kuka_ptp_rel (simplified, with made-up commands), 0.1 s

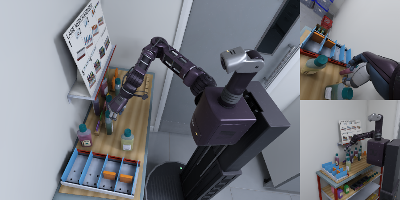R joints 104 57 -103 125 73 -53 25, 463 -117 238, 12 -10 -99, 67 74 1, 27, tips 13 20 104, 20 59 105, 5 59 105, -8 34 56, -18 33 50. Torso joints 745. Base. Camera 447 432 954, -15 -66 -73, -99 10 12

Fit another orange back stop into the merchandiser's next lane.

PTP_REL {A1 0.16, A2 3.21, A3 0.06, A4 0.62, A5 -0.22, A6 -0.97, A7 -0.28}
GRIP(26.7)
